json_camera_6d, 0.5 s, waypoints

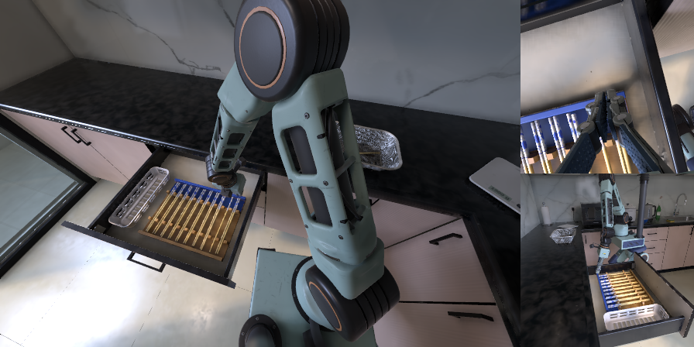R -92 81 743, 8 34 94, 96 23 -17, 2. Base. Camera 1349, 0 -58 -81
{"arm": {"position": [-0.092, 0.081, 0.743], "rotation": [0.273, -0.911, 0.309, 0.958, 0.230, -0.170], "gripper": 0.002}, "base": [0.000, 0.000, 0.000]}

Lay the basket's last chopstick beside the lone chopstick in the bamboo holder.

{"arm": {"position": [-0.093, 0.070, 0.724], "rotation": [0.273, -0.911, 0.310, 0.958, 0.229, -0.171], "gripper": 0.006}, "base": [0.000, 0.000, 0.001]}
